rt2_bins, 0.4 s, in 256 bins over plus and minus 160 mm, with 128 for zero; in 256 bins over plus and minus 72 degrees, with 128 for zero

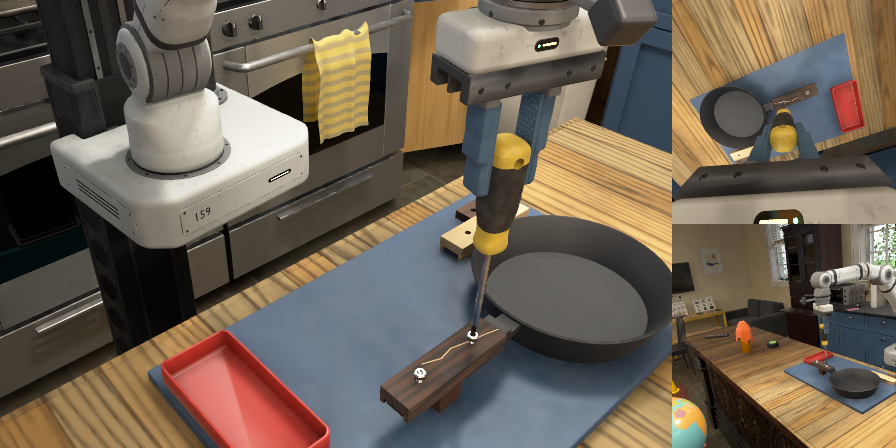R 681 -102 246, 0 -1 -100, -37 -93 0, 31. Camera 896 -503 508, -57 59 -58, 72 70 0

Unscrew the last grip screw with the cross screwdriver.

0 129 129 128 128 128 219 204
